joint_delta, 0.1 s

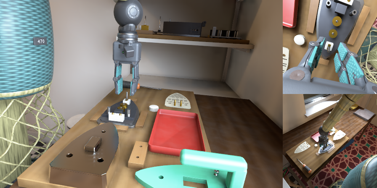R joints 147 -6 24 125 -21 -24 123, 557 -14 95, 1 -1 -100, -99 -17 -1, 36. Torso joints 548. Camera 798 -593 280, -29 90 -31, 94 32 5

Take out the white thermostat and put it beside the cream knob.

R497498503498503504500500
